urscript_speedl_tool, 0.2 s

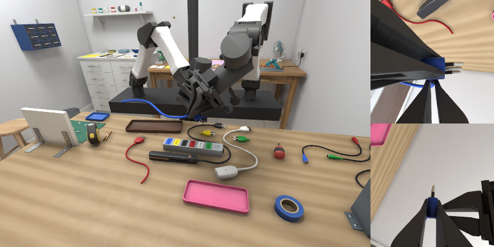R 37 249 481, -28 9 -96, 40 -89 -21, 13. L 8 234 460, -80 58 -14, 45 43 -78, 6. Camera 1227, -2 50 87, 100 4 0

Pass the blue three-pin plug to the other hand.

speedl(in_tool([0.001, -0.005, 0.000, 0.01, 0.00, -0.02]), a=5) # right
rq_move(244) # right
speedl(in_tool([0.000, 0.000, 0.000, 0.00, 0.00, 0.00]), a=5) # left
rq_move(180) # left
